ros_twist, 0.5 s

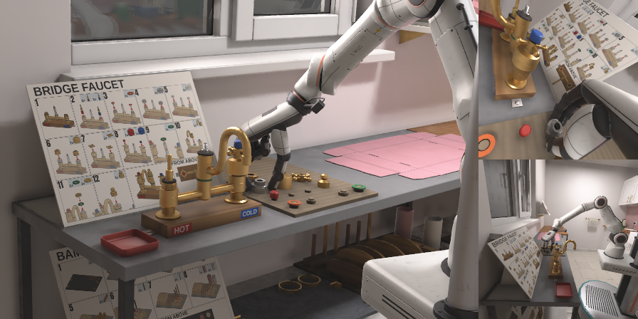R 670 161 31, 0 1 -100, 46 89 0, 33, tips 21 36 177, 34 92 178, 9 89 178, -14 61 80, -31 60 73. Base. Camera -927 921 559, 88 -39 -26, -39 -92 4

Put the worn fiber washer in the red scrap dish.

twist: {linear: {x: 0.000, y: 0.000, z: 0.020}, angular: {x: 0.00, y: 0.00, z: 0.00}}
gripper: {position: 0.050}
thumb: {thumb_x: 0.000, thumb_y: -0.014, thumb_z: 0.000}
index: {index_x: 0.000, index_y: 0.019, index_z: 0.000}
middle: {middle_x: 0.000, middle_y: 0.023, middle_z: 0.000}
ring: {ring_x: 0.000, ring_y: -0.002, ring_z: 0.012}
little: {little_x: -0.001, little_y: -0.002, little_z: 0.009}
cmd_vel: {linear: {x: 0.000, y: 0.000}, angular: {z: 0.000}}
